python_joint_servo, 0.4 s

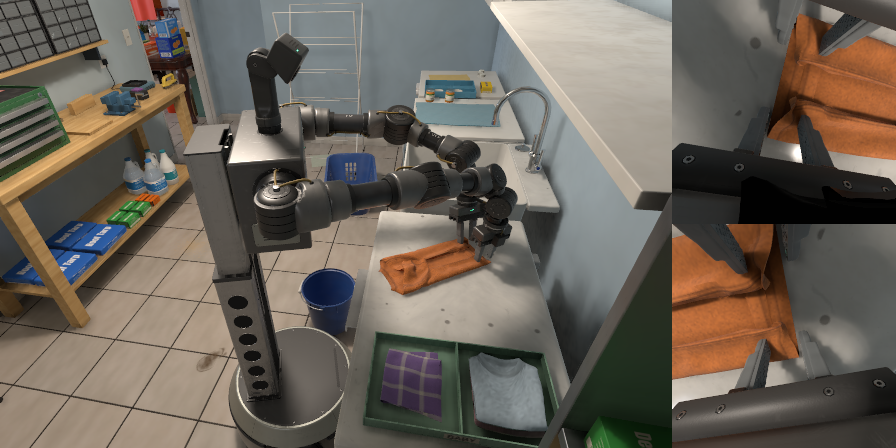R joints 89 -13 -140 26 -61 47 34, 670 -81 873, -5 6 -100, 95 30 -3, 36. L joints 89 -1 -111 49 -59 22 75, 646 9 876, 1 -29 -96, -95 -30 9, 36. Torso joints 740. Base. Camera 148 -1001 1713, 5 81 -58, 99 -9 -4
right.servo_j([1.557, -0.223, -2.437, 0.455, -1.063, 0.823, 0.587])
right.gripper.move(0.036)
left.servo_j([1.548, -0.022, -1.929, 0.848, -1.030, 0.384, 1.302])
left.gripper.move(0.036)
torso.move(0.740)
base.move(0.000, 0.000, 0.000)

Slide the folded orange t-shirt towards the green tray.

right.servo_j([1.542, -0.228, -2.450, 0.444, -1.046, 0.826, 0.596])
left.servo_j([1.536, -0.035, -1.936, 0.825, -1.023, 0.388, 1.296])
